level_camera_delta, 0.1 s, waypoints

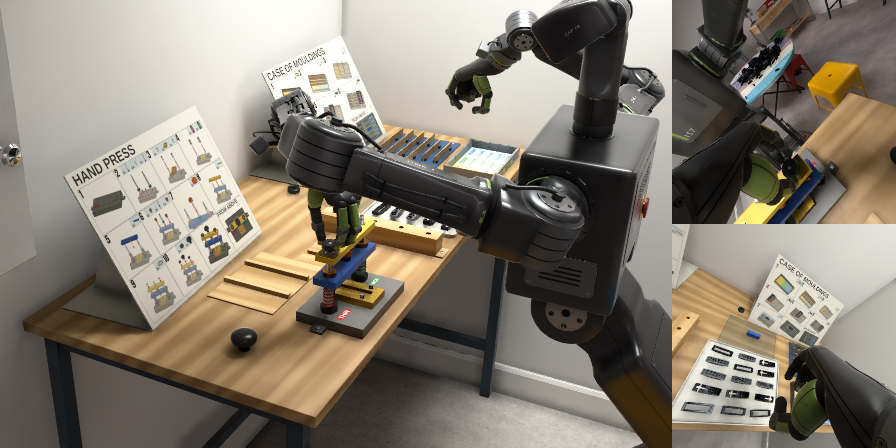R 298 596 1808, 0 100 0, -70 0 71, 15, tips 17 26 106, 17 68 108, 7 44 74, -10 40 66, -21 39 60. L 6 666 1328, 0 100 0, -75 0 66, 25, tips 15 -26 124, 24 -66 125, 6 -65 125, -10 -42 56, -22 -42 51. Base. Camera 828, 1 43 90, 100 -2 0

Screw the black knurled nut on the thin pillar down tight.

R501499499501500500499t500500501i500500500m500500500r500500500l500500500 L500495498502400501511t499504500i500494500m500493500r500502506l500502505 B500500500
